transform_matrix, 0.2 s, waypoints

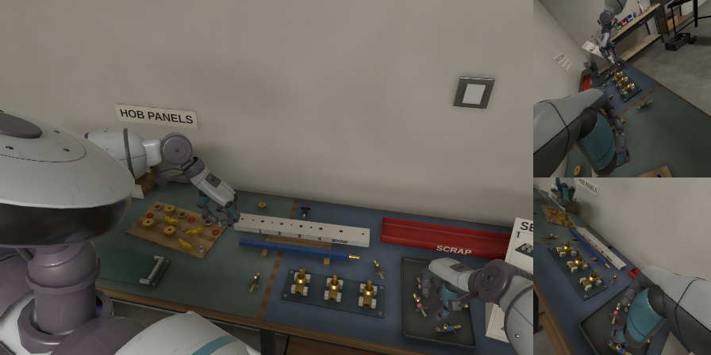R 688 -323 97, 3 12 -99, 70 70 11, 28, tips 21 24 153, 22 91 155, 9 54 93. L 607 260 124, 0 1 -100, -28 96 1, 2, tips 24 -41 133, 27 -72 135, 9 -55 79. Base. Camera -62 -386 954, 66 47 -59, 56 -82 -3
right matrix: -0.712 0.701 0.028 0.688 0.699 0.705 0.120 -0.323 0.065 0.105 -0.992 0.097; gripper: 0.028; thumb: 0.021 0.024 0.153; index: 0.022 0.091 0.155; middle: 0.009 0.054 0.093
left matrix: -0.960 -0.281 0.001 0.607 -0.281 0.960 0.007 0.260 -0.003 0.006 -1.000 0.124; gripper: 0.002; thumb: 0.024 -0.041 0.133; index: 0.027 -0.072 0.135; middle: 0.009 -0.055 0.079
base: 0.000 0.000 0.000

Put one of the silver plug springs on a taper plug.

right matrix: -0.712 0.701 0.028 0.689 0.699 0.705 0.121 -0.323 0.065 0.106 -0.992 0.098; gripper: 0.027; thumb: 0.021 0.025 0.153; middle: 0.009 0.055 0.093
left matrix: -0.928 -0.372 0.008 0.615 -0.372 0.928 0.002 0.198 -0.008 -0.001 -1.000 0.124; gripper: 0.000; thumb: 0.025 -0.046 0.131; index: 0.028 -0.067 0.133; middle: 0.009 -0.056 0.079
